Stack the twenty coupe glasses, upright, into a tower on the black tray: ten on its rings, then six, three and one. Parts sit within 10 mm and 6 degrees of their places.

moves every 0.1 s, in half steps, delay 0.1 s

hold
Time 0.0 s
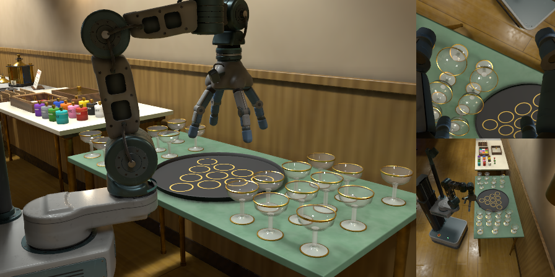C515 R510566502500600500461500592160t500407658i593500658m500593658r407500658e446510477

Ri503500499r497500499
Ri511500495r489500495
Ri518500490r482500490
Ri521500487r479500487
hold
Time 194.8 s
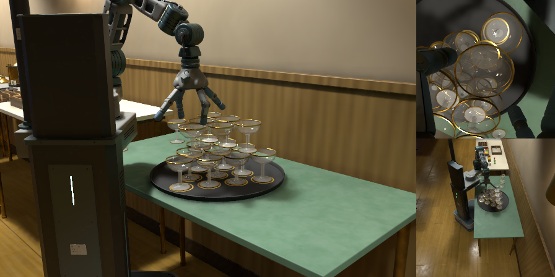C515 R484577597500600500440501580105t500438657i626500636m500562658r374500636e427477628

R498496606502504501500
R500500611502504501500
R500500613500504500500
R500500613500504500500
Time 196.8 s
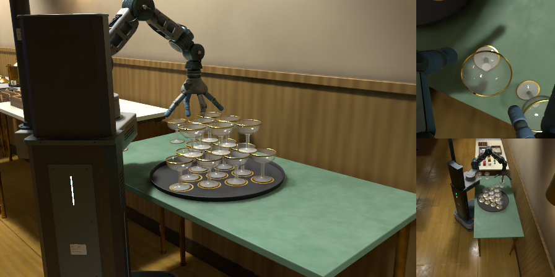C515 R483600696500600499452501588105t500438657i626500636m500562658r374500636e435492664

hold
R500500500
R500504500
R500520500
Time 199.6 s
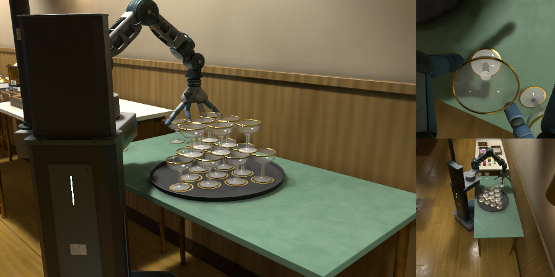C515 R484605695500600500452500587085t500449658i626500636m500552657r374500636e437493663

R519410451
R524408439
R526410433
R526412433
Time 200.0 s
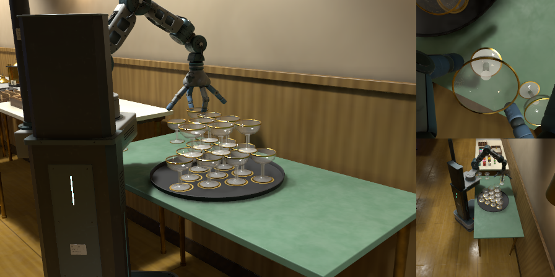C515 R488586684501600500452500587085t500449658i626500636m500552657r374500636e432484654

R526414433
R527414431
R528414429
R528420425
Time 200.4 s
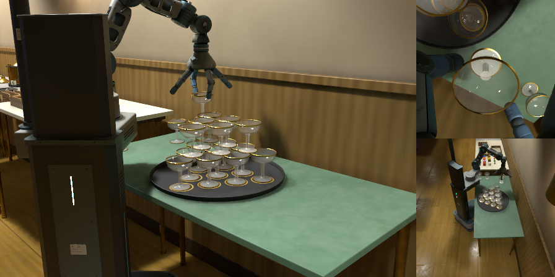C515 R493568670501600500451500587085t500449658i626500636m500552657r374500636e428478647

R530430419
R535450408
R540470402
R541484398
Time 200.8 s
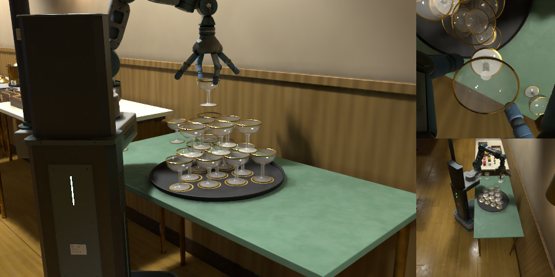C515 R500555652500600500451500587085t500449658i626500636m500552657r374500636e430476641

R540490395
R538492395500500500500
R540492395e542512472
R539494399
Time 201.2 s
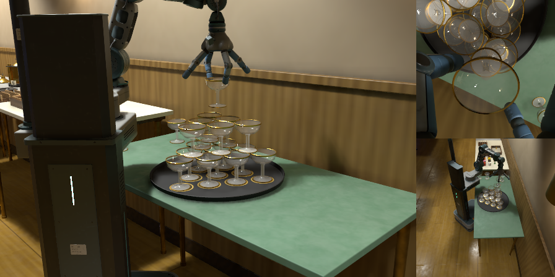C515 R508553630500600500451500587085t500449658i626500636m500552657r374500636e439477635

R536494406
R530494419
R523496436
R515496459
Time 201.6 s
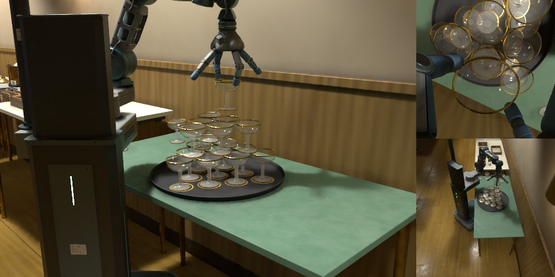C515 R516552611500600501451500587085t500449658i626500636m500552657r374500636e447479629

R510496476
R505498489
hold
hold
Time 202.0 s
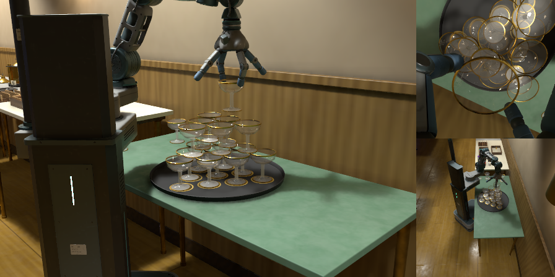C515 R517551606500600500451500587085t500449658i626500636m500552657r374500636e449479628

hold
hold
R500528500
R502552501
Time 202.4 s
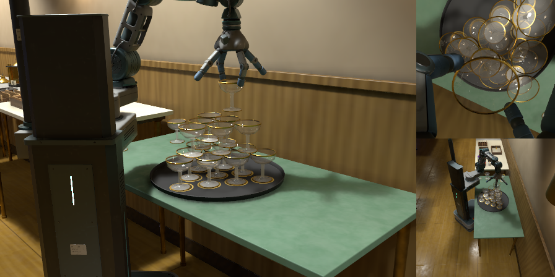C515 R517552606500600500451500587085t500449658i626500636m500552657r374500636e449480628

R502550501
R501528498
R499514497
R500506500
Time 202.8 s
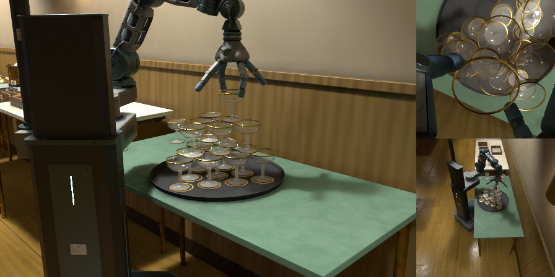C515 R518561606500600500451500587085t500449658i626500636m500552657r374500636e450481627

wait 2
R500502500
hold
Rt500489500m500508500
Rt500487500
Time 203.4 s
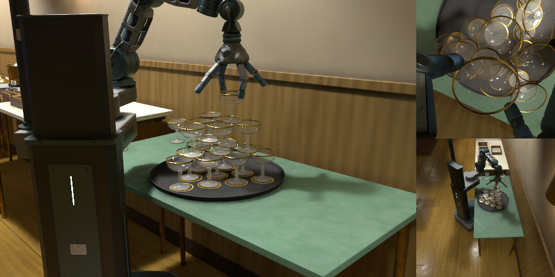C515 R518561606500600500451500587087t500447657i626500636m500553657r374500636e450481627

Rt500487500m500508500
Rt500494500m500507500
Rt500500499m500503500
Rt500503500
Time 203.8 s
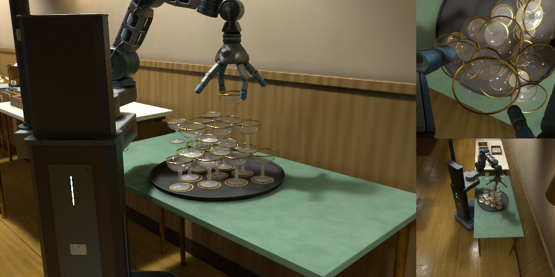C515 R518562606500600500451500587107t500436657i626500636m500562657r374500636e450481627

hold
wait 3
R500488500
R498472504
R495456513
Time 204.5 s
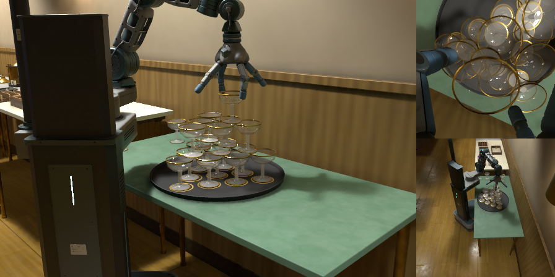C515 R518560606500600500451500587105t500438657i626500636m500562657r374500636e450480627

R486450527
R475462554
R464482580
R455496596499502502500
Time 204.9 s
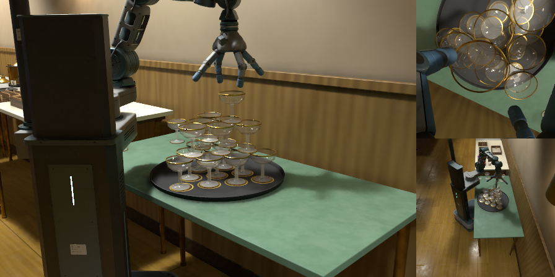C515 R514552614500600500451500587105t500438657i626500636m500562657r374500636e442478632

R453504600499504502500
R454516598502504501500
R455528596502504501500
R455538594
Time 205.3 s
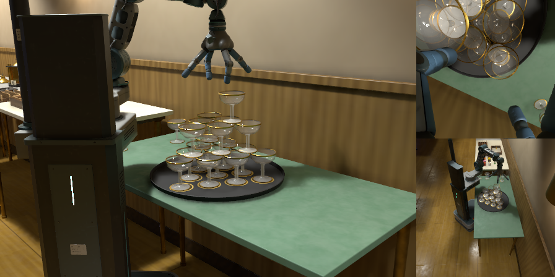C515 R504553635500600500454500589105t500438657i626500636m500562657r374500636e432476638

R458544593500504500500
R459546591
R457546590500504500500
R456546592
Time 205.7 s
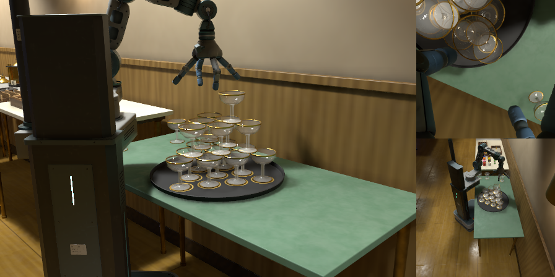C515 R495563655500600500456500590105t500438657i626500636m500562657r374500636e427477643

R458546593502502501500
R459546591502504501500
R460544589e491516531
R457544590501502498500e489522537
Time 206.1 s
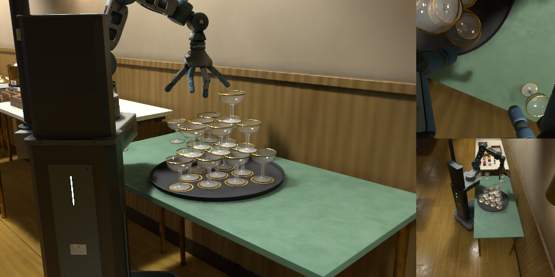C515 R486573674499600500459500591105t500438657i626500636m500562657r374500636e425479650

R457546590501504498500
R457546590
R459546591502502501500
R456544592502502501500
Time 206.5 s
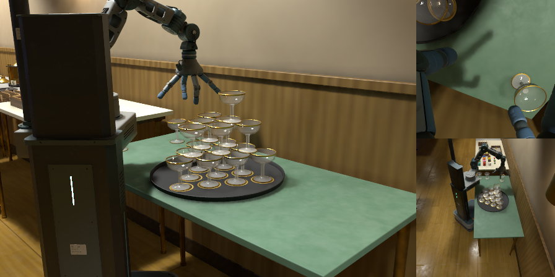C515 R477582693500600499461501592105t500438657i626500636m500562657r374500636e425484659

R456546592502504501500
R459546591
R460546589501502498500
R462544584501502498500
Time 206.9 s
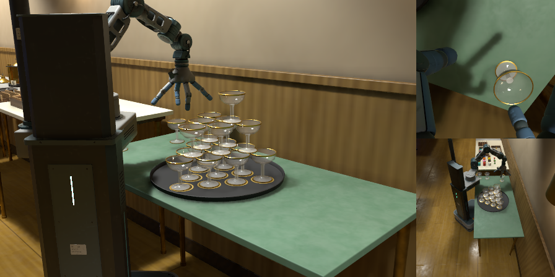C515 R468592713499600499463500593105t500438657i626500636m500562657r374500636e425491670

R466540575
R477530553
R486518533
R492508514
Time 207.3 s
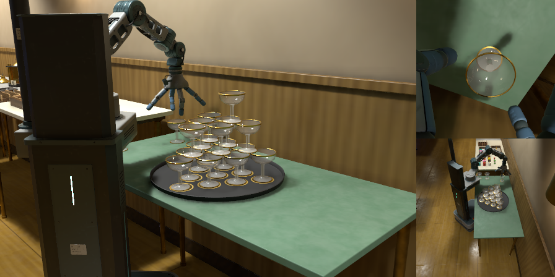C515 R462600727500600499464501593105t500438657i626500636m500562657r374500636e425497678

R496502505502500501500
hold
hold
R503518499
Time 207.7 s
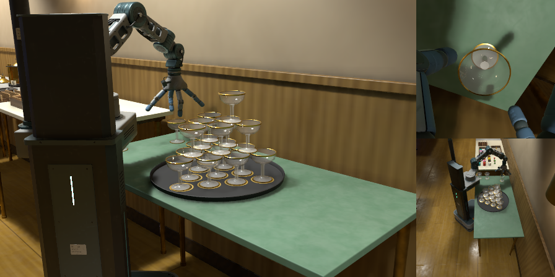C515 R461600728500600500464500593105t500438657i626500636m500562657r374500636e425498678

R503538499
R502546501
R500542500
R498532499
